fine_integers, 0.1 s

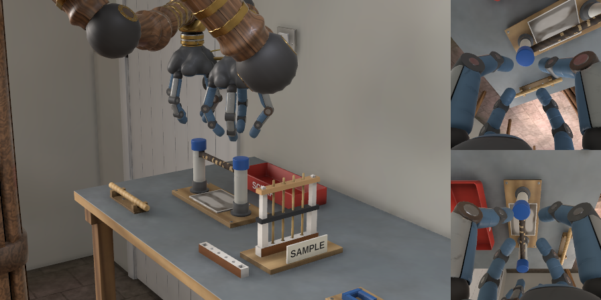R 600 -54 225, 0 0 -100, -55 83 0, 60, tips 0 -40 179, 40 0 179, 0 39 179, -40 0 179. L 640 143 225, 0 0 -100, 13 -99 0, 60, tips 0 40 179, 40 0 179, 0 -40 179, -40 0 179. Base. Camera -627 -1276 676, 67 69 -28, 72 -70 0
60034,-5406,22543,9021,-30077,0,5969,0,-3981,17890,3971,2,17850,1,3949,17874,-3974,3,17851,63967,14298,22497,-31346,-2045,-54,6033,0,4018,17862,3977,1,17908,-1,-3975,17907,-3978,0,17907,0,0,0

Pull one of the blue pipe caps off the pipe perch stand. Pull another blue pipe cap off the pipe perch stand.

60089,-5436,22568,9017,-30070,2,6017,0,-3967,17916,4010,2,17863,2,4014,17865,-4012,3,17864,64002,14284,22464,-31346,-2045,-43,6059,0,3993,17853,3909,1,17909,-1,-3909,17909,-3913,0,17908,0,-3,0
